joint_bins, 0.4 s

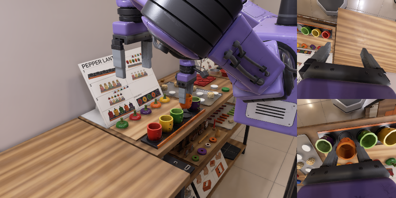R joints 119 41 48 125 -63 -71 99, 391 -143 902, 1 1 -100, 8 100 1, 55. L joints 162 61 44 120 -16 -115 78, 382 258 1153, 0 0 -100, 13 99 0, 94. Torso joints 758. Base. Camera 31 760 1341, 48 -77 -42, -86 -52 -2

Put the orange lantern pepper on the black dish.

124 127 127 127 124 130 132 142 128 128 128 129 128 129 128 255 129 128 128 128
